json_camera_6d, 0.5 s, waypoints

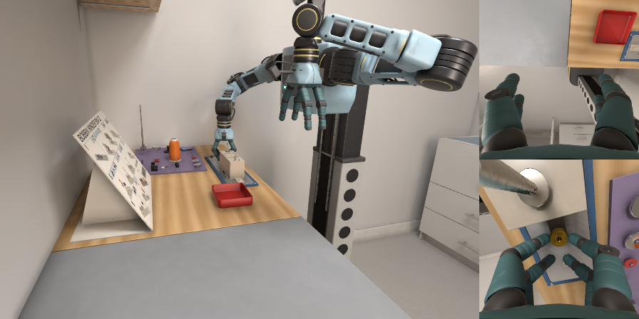R -70 -12 1317, -2 96 29, -100 0 -6, 25, tips 19 -20 130, 19 21 130, -19 14 130, -19 -14 130. L 151 -98 728, -2 96 29, -31 -28 91, 112, tips 19 66 131, 19 -66 131, -19 -66 131, -19 66 131. Base. Camera 406, 2 -96 -29
{"right": {"position": [-0.070, -0.012, 1.317], "rotation": [0.060, 0.292, -0.955, -0.998, 0.000, -0.062], "gripper": 0.025, "thumb": [0.019, -0.020, 0.130], "index": [0.019, 0.021, 0.130], "middle": [-0.019, 0.014, 0.130], "ring": [-0.019, -0.014, 0.130]}, "left": {"position": [0.151, -0.098, 0.728], "rotation": [-0.949, 0.076, -0.305, -0.314, -0.281, 0.907], "gripper": 0.112, "thumb": [0.019, 0.066, 0.131], "index": [0.019, -0.066, 0.131], "middle": [-0.019, -0.066, 0.131], "ring": [-0.019, 0.066, 0.131]}, "base": [0.000, 0.000, 0.000]}

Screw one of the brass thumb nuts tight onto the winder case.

{"right": {"position": [-0.078, -0.011, 1.315], "rotation": [0.512, 0.259, -0.819, -0.859, 0.136, -0.495], "gripper": 0.021, "thumb": [0.019, -0.018, 0.131], "index": [0.019, 0.019, 0.131], "middle": [-0.019, 0.018, 0.131], "ring": [-0.019, -0.018, 0.131]}, "left": {"position": [0.151, -0.098, 0.728], "rotation": [-0.949, 0.075, -0.305, -0.314, -0.280, 0.907], "gripper": 0.112, "thumb": [0.019, 0.066, 0.131], "index": [0.019, -0.066, 0.131], "middle": [-0.019, -0.066, 0.131], "ring": [-0.019, 0.066, 0.131]}, "base": [0.000, 0.000, 0.000]}
